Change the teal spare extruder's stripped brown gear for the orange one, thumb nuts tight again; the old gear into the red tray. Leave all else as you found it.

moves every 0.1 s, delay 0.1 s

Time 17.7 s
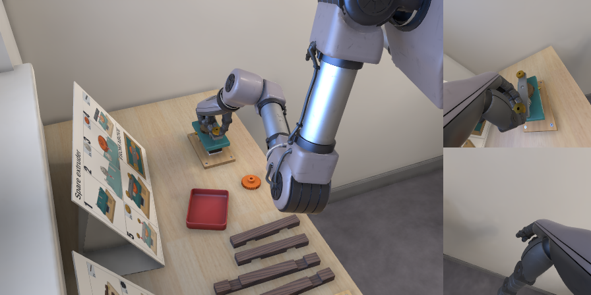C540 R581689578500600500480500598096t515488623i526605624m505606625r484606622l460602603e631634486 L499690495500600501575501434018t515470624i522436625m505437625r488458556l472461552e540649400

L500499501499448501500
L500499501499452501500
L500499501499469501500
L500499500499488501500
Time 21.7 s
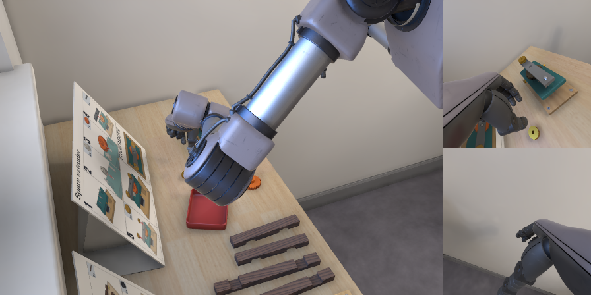C540 R580688578500600500480500598096t515488623i526605624m505606625r484606622l460602603e631634486 L481693488499600501514501401032t515477624i523430626m505430626r489460565l473462559e496622388

L509479538500539499500
L510483539500538499500
L511485540500539499500
L512488541500540499500
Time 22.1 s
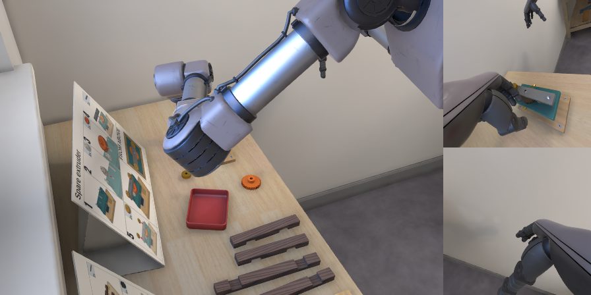C540 R580689578500600500480500598096t515488623i526605624m505606625r484606622l460602603e631634486 L484686502500600500466500406031t515477624i522430626m505430626r489460566l473462560e492624401

L511490541500539499500
L511495542500539500500
L511500541500539500500
L510509532500537500500
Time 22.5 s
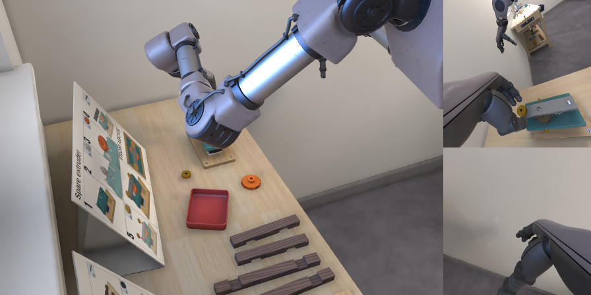C540 R580689578500600500480500598096t515488623i526605624m505606625r484606622l460602603e631634486 L488682518501600501421501439031t515477624i522430626m505430626r489460566l473462560e499633432

L507516520499532500500
L504519508499520500500
L503518503
L500512500
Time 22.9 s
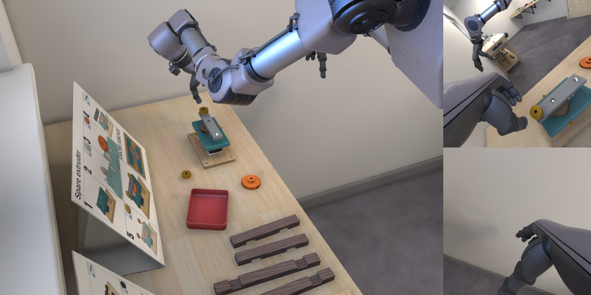C540 R581688579500600500480500598096t515488623i526605624m505606625r484606622l460602603e631634486 L491688528502600501402502478031t515477624i522430626m505430626r489460566l473462560e508629459

L500505500
hold
hold
L501500487
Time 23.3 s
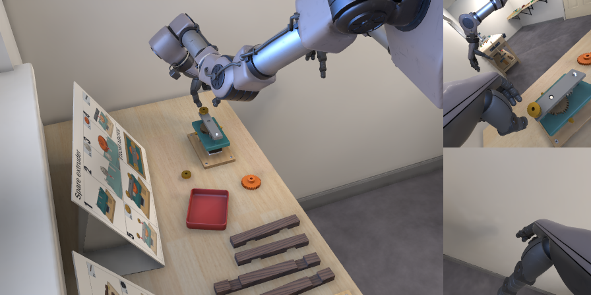C540 R581688579500600500480500598096t515488623i526605624m505606625r484606622l460602603e631634486 L491691528501600500402501479031t515477624i522430626m505430626r489460566l473462560e509629461

L504500474
L508501468
L509501471t504497500
L492502474t506491500
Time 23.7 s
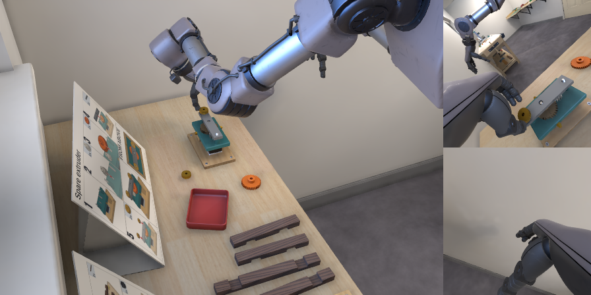C540 R580688579500600500480500598096t515488623i526605624m505606625r484606622l460602603e631634486 L492690520500600501402500479039t510484625i522430626m505430626r489460566l473462560e508634450

L471500482t503492500
L471498504500500500500t500498500
L487499525
L494500538t499501500m500503499
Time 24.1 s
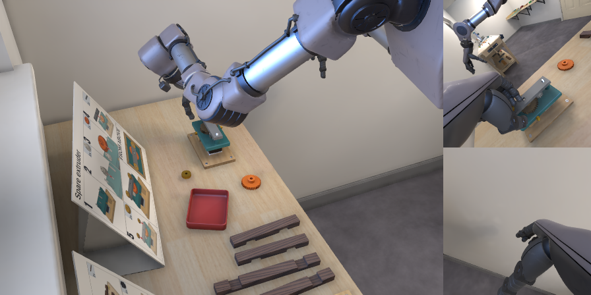C540 R580689578500600500480500598096t515488623i526605624m505606625r484606622l460602603e631634486 L485691513502600499402502480032t516475625i522430626m505425626r489460566l473462560e504631449

L489497541m500509498
L508497526m500508498
L531499509i499509499m500502500
L530503489i500502499m500499500
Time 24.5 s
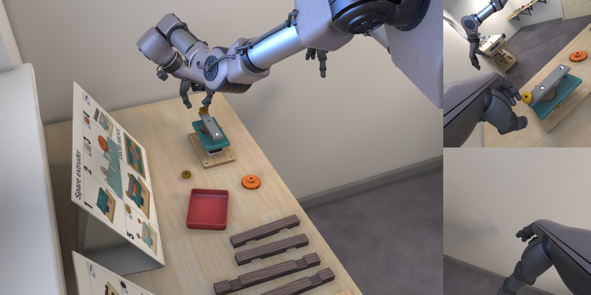C540 R580688579500600500480500598096t515488623i526605624m505606625r484606622l460602603e631634486 L485690527501600501402502480031t515476625i523429626m505431625r489460566l473462560e507626462

L512501478
L503500473i500499500m500499500
L507502470t507497499
L492502472t509492499
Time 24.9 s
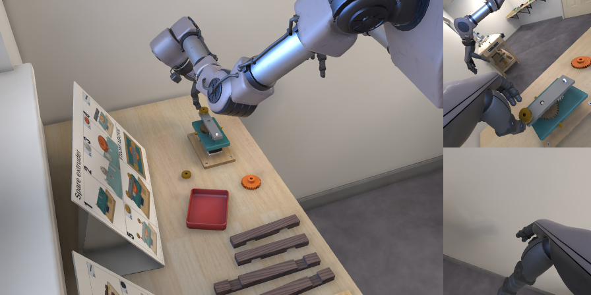C540 R580688579500600500480500598096t515488623i526605624m505606625r484606622l460602603e631634486 L492690519500600501402500480039t510484625i523430625m505430625r489460566l473462560e507635446

L472500481t506491499
L470498504t500498500
L487500525t498500500
L494500538t498501500
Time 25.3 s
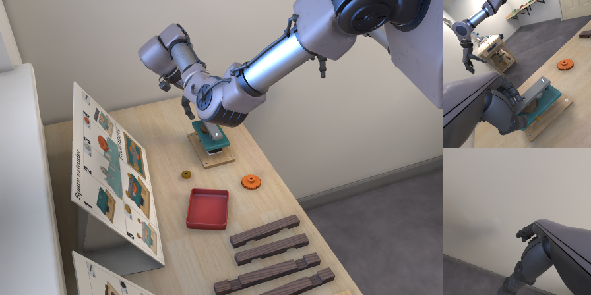C540 R580689578500600500480500598096t515488623i526605624m505606625r484606622l460602603e631634486 L485691513502600499402502480032t517475624i523430625m505426626r489460566l473462560e504631449

L489497542m500509499
L507497526m500508498
L531499509i499509499m500502500
L531502490i500503499m500499500
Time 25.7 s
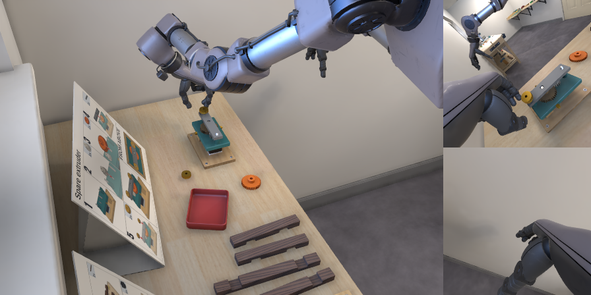C540 R580688579500600500480500598096t515488623i526605624m505606625r484606622l460602603e631634486 L484690527501600501402502480031t515476624i523428626m505431625r489460566l473462560e506626462

L512501478i500501500
L503500473i500499500
L507502470
L492502472t508492500
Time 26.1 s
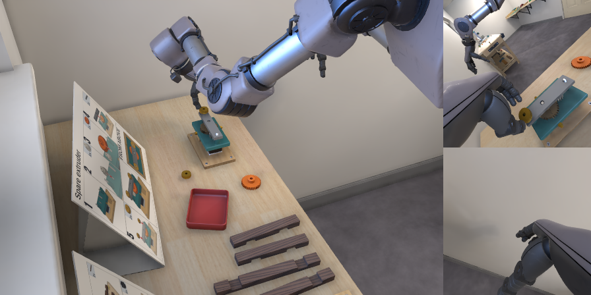C540 R580688579500600500480500598096t515488623i526605624m505606625r484606622l460602603e631634486 L492690521500600501402500480037t509483624i522431625m505430625r489460566l473462560e508634450

L471501481t506491500
L470498504t501498500
L488499525t499500500
L494499538t498501500
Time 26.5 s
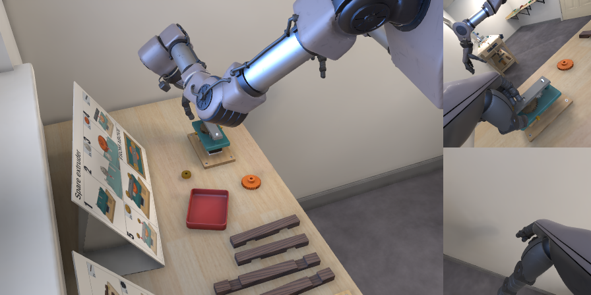C540 R580689578500600500480500598096t515488623i526605624m505606625r484606622l460602603e631634486 L485690513501600500402501480031t517475624i523430625m505428626r489460566l473462560e503632445

L488497542m500508499
L507497526m500507498
L532499508i499509499m500502500
L530503489i500502500
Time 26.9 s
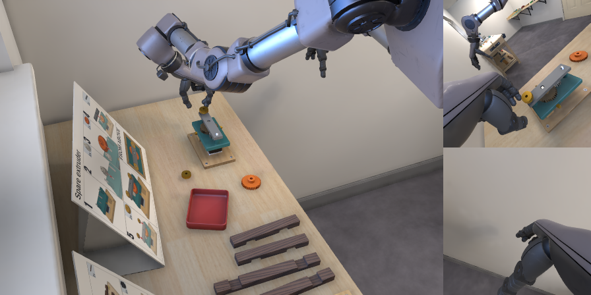C540 R580688579500600500480500598096t515488623i526605624m505606625r484606622l460602603e631634486 L487690527501600500402501480031t515476624i523429625m505431625r489460566l473462560e508629460

L513501478m500499500
L503499473m500499500
L507502469t506498500
L492503472t509492499
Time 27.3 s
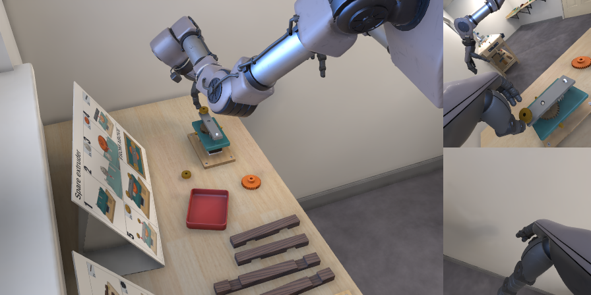C540 R580688579500600500480500598096t515488623i526605624m505606625r484606622l460602603e631634486 L492690521500600501402500480038t508483625i522430625m505430625r489460566l473462560e508634450

L471501481t505491499
L470497504t500498500
L487499525
L494500538
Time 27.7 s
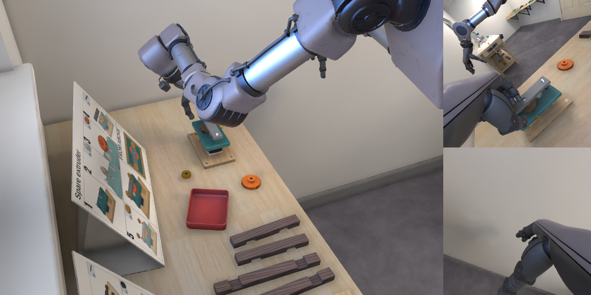C540 R580688578500600500480500598096t515488623i526605624m505606625r484606622l460602603e631634486 L485690513501600500402501480031t517475624i522430625m505428626r489460566l473462560e502632445

L489497542t499501500m500509498
L507496526m500508498
L531499509i499509499m500502500
L531503489i500502499m500499500
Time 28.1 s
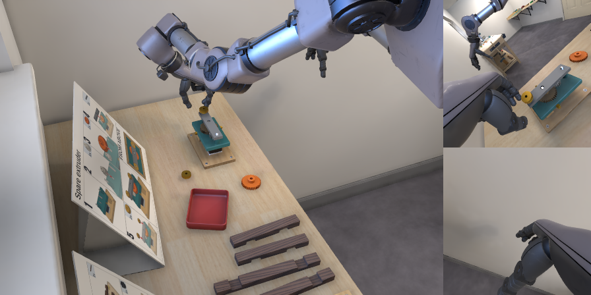C540 R580688579500600500480500598096t515488623i526605624m505606625r484606622l460602603e631634486 L485689527501600501402502480031t515476624i523429626m505431625r489460566l473462560e506626462

L512501479
L503499473i500499500m500499500
L506501470t506497500
L492502472t508491500
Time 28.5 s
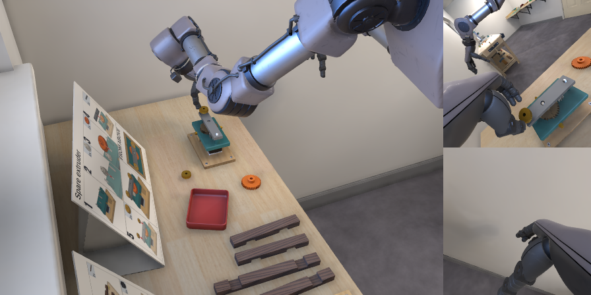C540 R580688579500600500480500598096t515488623i526605624m505606625r484606622l460602603e631634486 L492690519500600501402500480039t510485625i523430625m505430625r489460566l473462560e507635446

L471501482t505491499
L470498504t501498500
L488499525t499501500
L494500538
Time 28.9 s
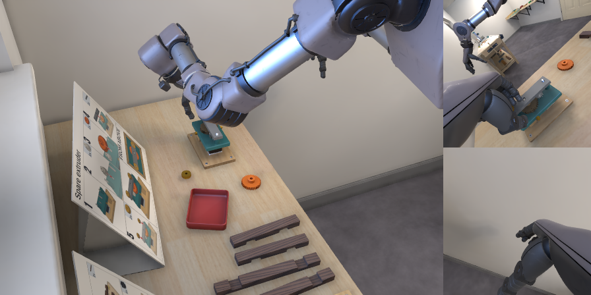C540 R580689578500600500480500598096t515488623i526605624m505606625r484606622l460602603e631634486 L485690513502600499402502480032t516475624i523430625m505425626r489460566l473462560e503631449

L489497541m500509498
L504498527m500508498
L526501513i499509499m500502500
L528504503i500503500m500499501
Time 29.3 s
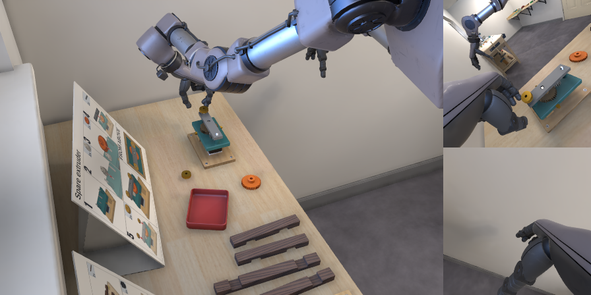C540 R580688579500600500480500598096t515488623i526605624m505606625r484606622l460602603e631634486 L484690527502600501402502480032t515476624i523428625m505431625r489460566l473462560e506625463

Li500501500
L499499502i500499500m500499500
hold
hold
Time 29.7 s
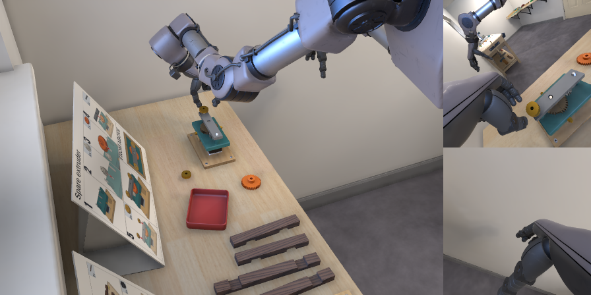C540 R580688579500600500480500598096t515488623i526605624m505606625r484606622l460602603e631634486 L491690528501600500402501479031t515476624i522431625m505430625r489460566l473462560e509629461

L501499487
L503498474
L508499468
L510500470
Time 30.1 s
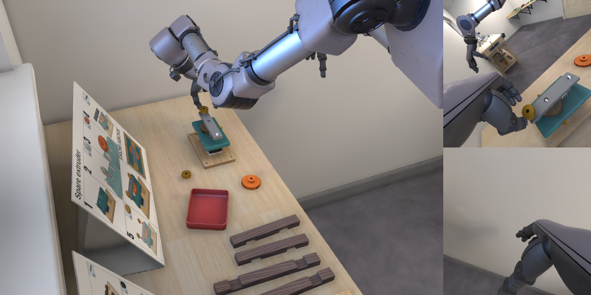C540 R580688579500600500480500598096t515488623i526605624m505606625r484606622l460602603e631634486 L492690522500600501402500479036t510482625i523430625m505430625r489460566l473462560e507634450

L493501474t505491499
L471500482t503492499
L471498504t501498500
L487499525t500501500
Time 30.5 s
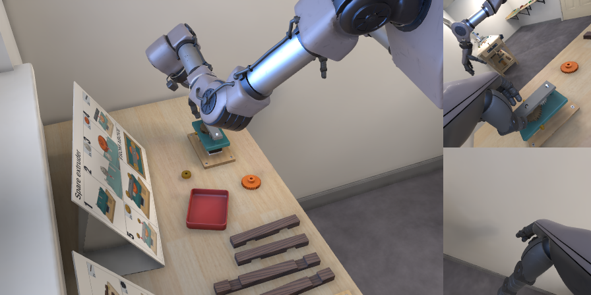C540 R580689578500600500480500598096t515488623i526605624m505606625r484606622l460602603e631634486 L486690513501600500402501479030t516475624i523430625m505430625r489460566l473462560e502632445

L494500538t499501500
L487497542m500509498
L496497526m500508498
L512499508i499510499m500502500
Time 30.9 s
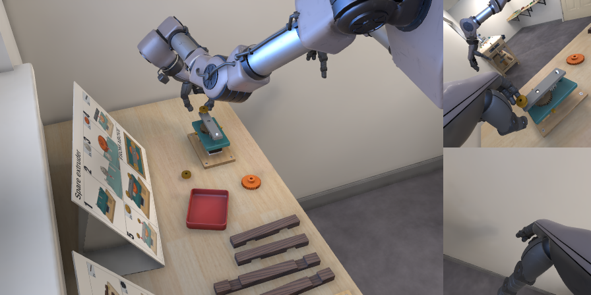C540 R581688579500600500480500598096t515488623i526605624m505606625r484606622l460602603e631634486 L483690526502600501402502480033t515476624i523426626m505430625r489460566l473462560e506624463

L519502489i500503500m500499501
L512501477i500501500
L504500480i500499500m500499500
hold
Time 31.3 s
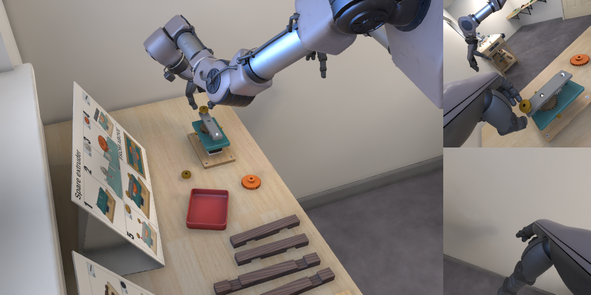C540 R580688578500600500480500598096t515488623i526605624m505606625r484606622l460602603e631634486 L488690521500600500402500479030t515476624i522431625m505430626r489460566l473462560e506632452

hold
hold
L500500499
hold
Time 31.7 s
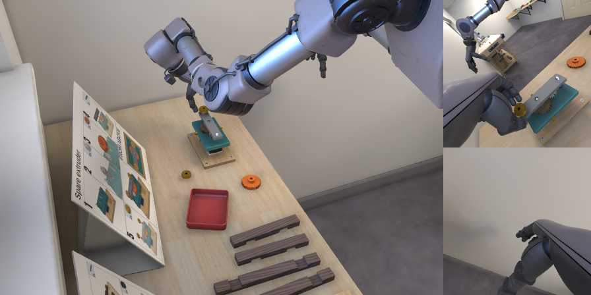C540 R581688579500600500480500598096t515488623i526605624m505606625r484606622l460602603e631634486 L489690520501600500402501479030t515476624i522430625m505430625r489460566l473462560e506632452

Lt500497500i500503500m500503500
L500502500t500496500i500505500m500505500
Lm500505500
Lt500497500i500505500m500505500
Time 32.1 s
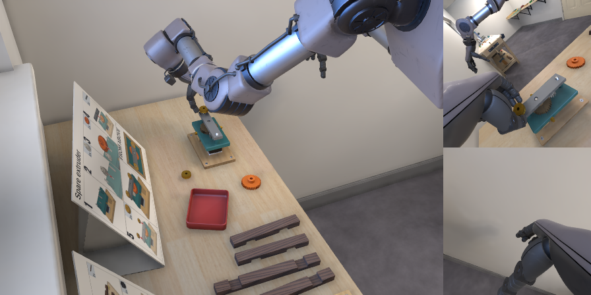C540 R581688578500600500480500598096t515488623i526605624m505606625r484606622l460602603e631634486 L489690520501600500402501479024t515473624i522434625m505434625r489460566l473462560e506632452

Lt500499500i500505500m500505500
Lt500501500i500501500m500501500
L499500500500488500500t501493498i500503498m500503498r500500499l500500499
L499500500500467500500t501484496i499507498m500506497r500500497l500500497
L499500499500451500500t502479493i499510497m500509496
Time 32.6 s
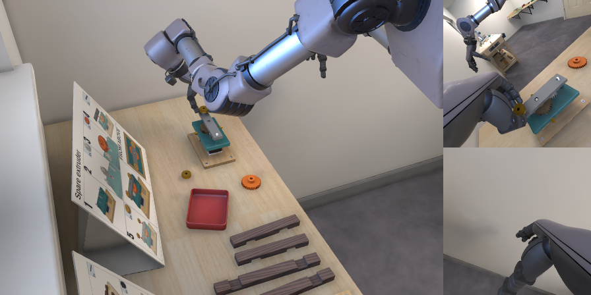C540 R581688579500600500480500598096t515488623i526605624m505606625r484606622l460602603e631634486 L489690520501600500406501467020t515472624i522436625m505437625r489460566l473462559e505634444

L500499500500446500500t501481494i499511497r500500497l500500498
L501499500501443500500i499512496m500510496r500500497l500500498
L501499500501444500500i499513496r500500497l500500498
L501499500502443501500t502482494r500500497l500500498
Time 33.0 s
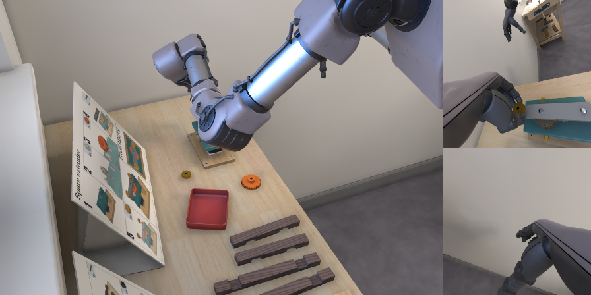C540 R581689578500600500480500598096t515488623i526605624m505606625r484606622l460602603e631634486 L489690520500600499446500416018t515469623i522436625m505437625r489460562l473462556e505637427

L500499501501445501500i499512496r500499497l500499498
L500499501501445501500
L500499501501444501500r500499498l500499498
L500500501500444501500
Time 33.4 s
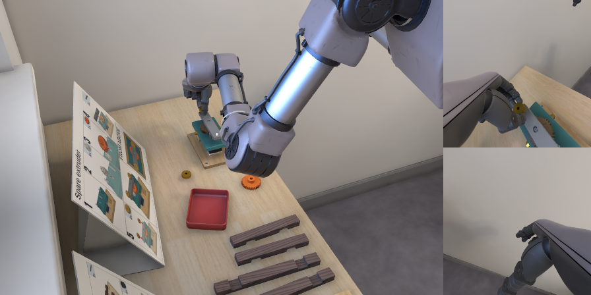C540 R581688578500600500480500598096t515488623i526605624m505606625r484606622l460602603e631634486 L489690520501600501534500406018t516470624i522436625m505437625r488459558l473461553e525648421

L500500501500445501500
L500499501500443502500t501481494r500499499l500499498
L500499501499444502500
L499499501499445501500
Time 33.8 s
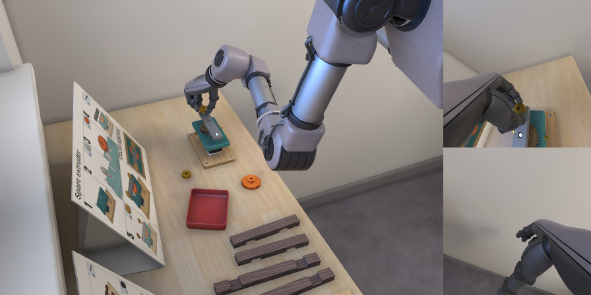C540 R581689578500600500480500598096t515488623i526605624m505606625r484606622l460602603e631634486 L489690520500600501586500450018t516470624i522436625m505438625r488458557l472461552e538651431

L499499501499445501500
L499499501499456501500
L500498501499477501500
L500499500499493501500
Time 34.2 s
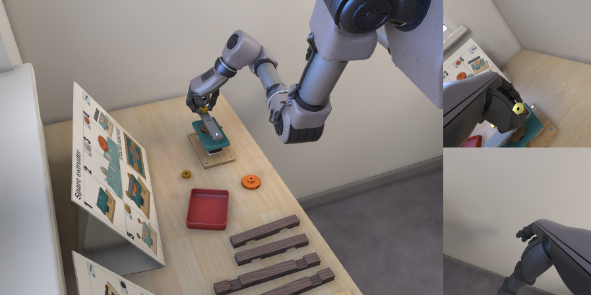C540 R581688579500600500480500598096t515488623i526605624m505606625r484606622l460602603e631634486 L489690521499600500598500521018t515471624i522437625m505438625r488458556l472460551e544647449

hold
hold
L499493500500503500500
L496489501500506500500
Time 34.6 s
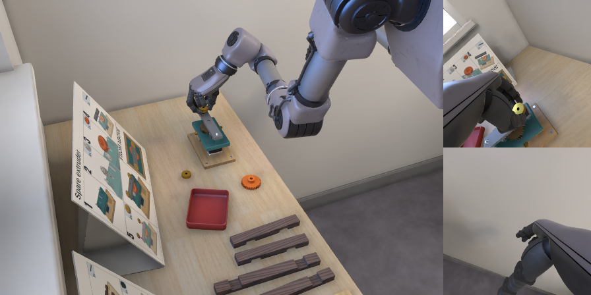C540 R581688578500600500480500598096t515488623i526605624m505606625r484606622l460602603e631634486 L489690521499600500596501526018t515471624i522437625m505438625r488458556l472460551e544647451

L486492504500513500500
L474500508500519500500
L463510510500522500500
L458518512500522500500
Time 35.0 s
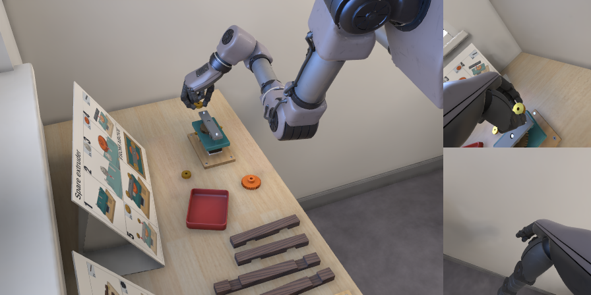C540 R581688578500600500480500598096t515488623i526605624m505606625r484606622l460602603e631634486 L481688523499600500600501506018t515471624i522437625m505438625r488458556l472460551e536646448

L458523512500522500500
L459528512500523500500
L464533510501523500500
L471536508501522500500
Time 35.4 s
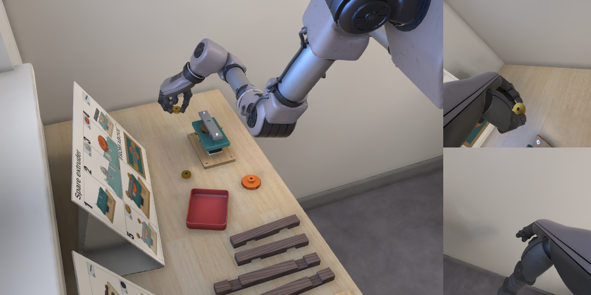C540 R580688578500600500480500598096t515488623i526605624m505606625r484606622l460602603e631634486 L464698528499600499597501474018t515471624i522437625m505438625r488458556l472460551e525643449

L481536505501522500500
L489532503501521500500
L495525501501513501500
L498517500501505501500
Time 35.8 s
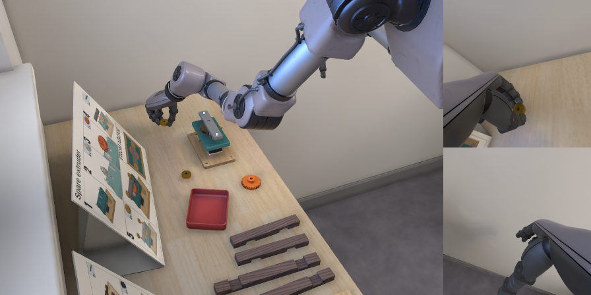C540 R581689578500600500480500598096t515488623i526605624m505606625r484606622l460602603e631634486 L457712530499600500585500447018t515471624i522437625m505438625r488458556l472460551e521640452

L501508501501501500500
L501503500
hold
hold
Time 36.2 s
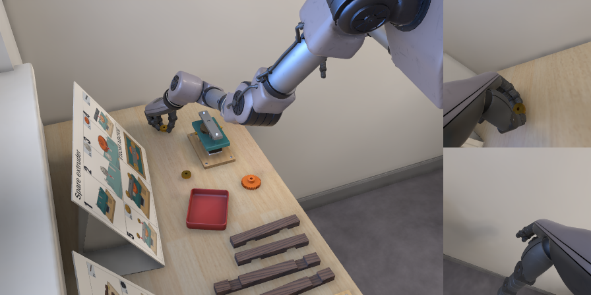C540 R581688578500600500480500598096t515488623i526605624m505606625r484606622l460602603e631634486 L457715530499600500584501445018t515471624i522437625m505438625r488458556l472460551e521640453

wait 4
L500501499
hold
hold
L500500499t501490498i500505499m500504499
Lt499500500i500501500m500501500
L500500500t500501500i500499500m500499500
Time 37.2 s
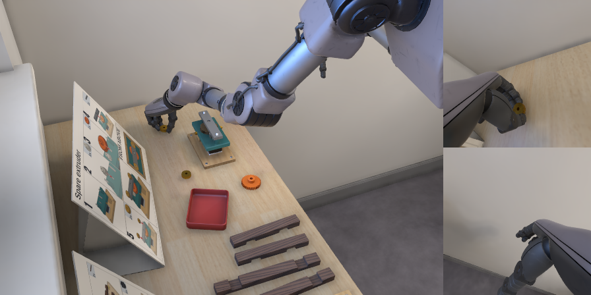C540 R581688579500600500480500598096t515488623i526605624m505606625r484606622l460602603e631634486 L457715530499600500584501445020t515472624i522436625m505437625r488458556l472460551e521640452

hold
L500500500t500500499i500499500m500499500
L500498500t500501500i500499500m500499500
L500491500t500504500i500495500m500495500
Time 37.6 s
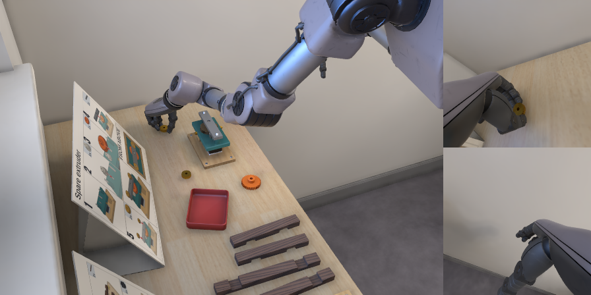C540 R581689578500600500480500598096t515488623i526605624m505606625r484606622l460602603e631634486 L457715530499600500584501445023t515473624i522435625m505436625r488458556l472460551e521640452

L500482500500502500500t500507500i501493500m500491500r500501504l500501504
L501474499500514500500t500505500m500493500r500501505l500501505
L505470496500527500500r500501505l500501505
L510470493500535500500r500501505l500501504
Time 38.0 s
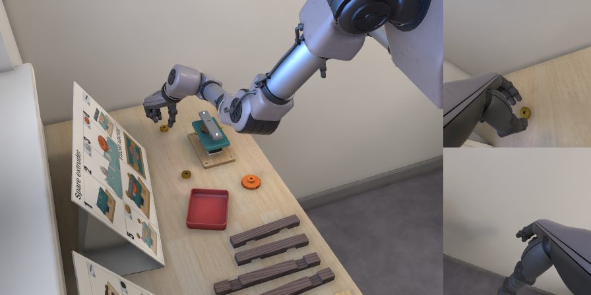C540 R581688579500600500480500598096t515488623i526605624m505606625r484606622l460602603e631634486 L458706529498600501572502431036t515479624i523428625m505428625r489459561l473461555e518642443

L516471490500538499500r500501504l500501504
L520475489500539499500r500501503
L523477487500540499500r500500502
L524481486500538499500
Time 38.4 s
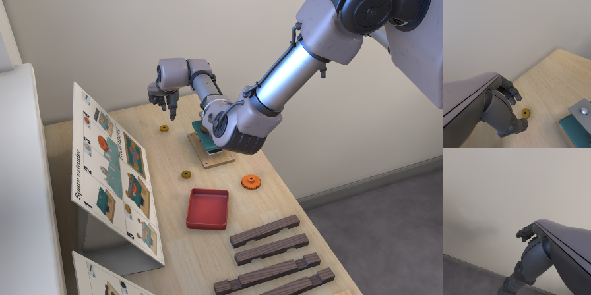C540 R581689578500600500480500598096t515488623i526605624m505606625r484606622l460602603e631634486 L465695524498600501526501403037t515479624i523428625m505428625r489460565l473462559e509640429

L526483484500539499500
L526486483499539498500
L527487483499538498500
L528489483500539498500
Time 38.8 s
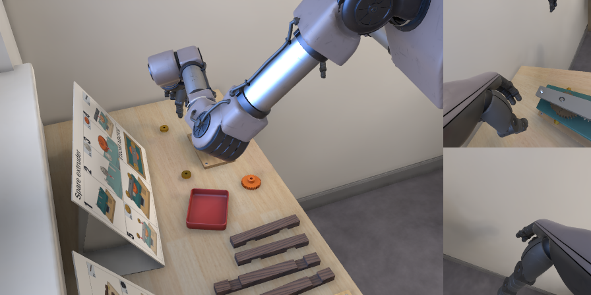C540 R581689578500600500480500598096t515488623i526605624m505606625r484606622l460602603e631634486 L475689519499600501478500402037t515479624i523428625m505428625r489460566l473462559e502635422

L529492483500539499500
L528496483499538499500
L528499483499538499500
L524506485499538498500
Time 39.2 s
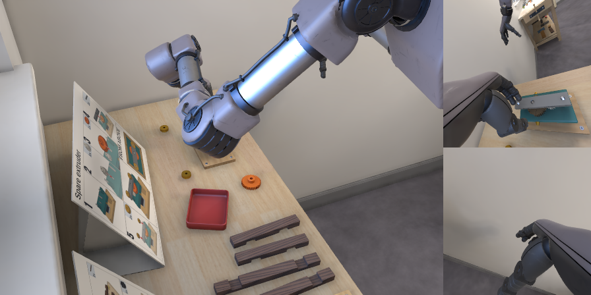C540 R581688579500600500480500598096t515488623i526605624m505606625r484606622l460602603e631634486 L487687511499600501430500429037t515479624i523428625m505428625r489460566l473462559e497632420

L519513488499536498500
L512517494499523499500
L505518498
L500512500499502500500
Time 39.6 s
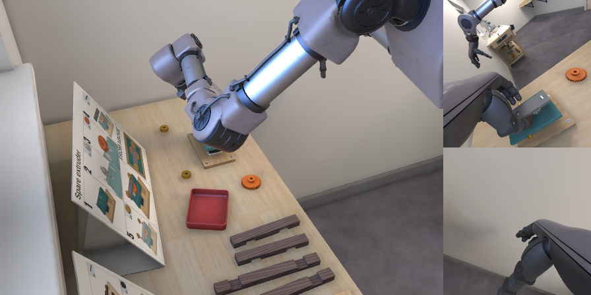C540 R581688579500600500480500598096t515488623i526605624m505606625r484606622l460602603e631634486 L494693507500600500407500463037t515479624i523428625m505428625r489460566l473462559e502636429

L500505500
L500500501500500500500
L500500500
Lt500499500i500502500m500502500
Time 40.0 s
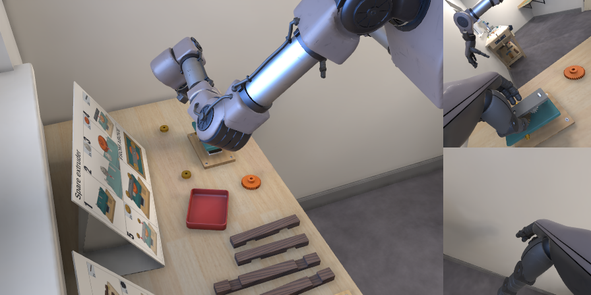C540 R581689578500600500480500598096t515488623i526605624m505606625r484606622l460602603e631634486 L494694507500600500407500463037t515479624i523428625m505428625r489460566l473462559e503636429

L500501500t500496500i500505500m500505500
hold
L500501500t500496500i500505500m500505500
Lt500497500i500505500m500505500
